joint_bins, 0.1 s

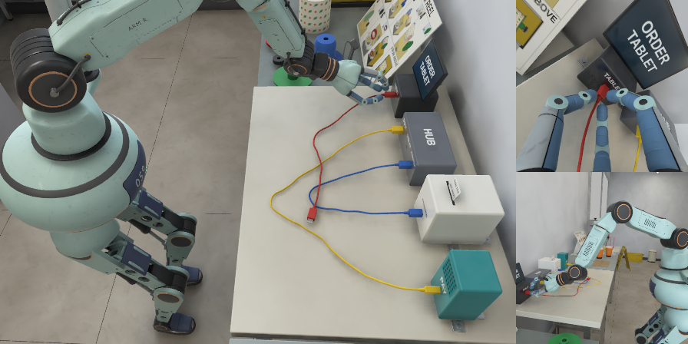R joints -29 60 85 41 -41 48, 681 280 59, 89 2 -46, 17 -94 29, 17, tips 0 -17 146, 14 8 146, -14 8 146. Torso joints 281. Base. Camera 434 -619 812, -7 63 -78, 100 5 -5

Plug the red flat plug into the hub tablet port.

126 122 136 134 124 127 44 128 128 128 128 128 128 128 128 128 128 128 128 128
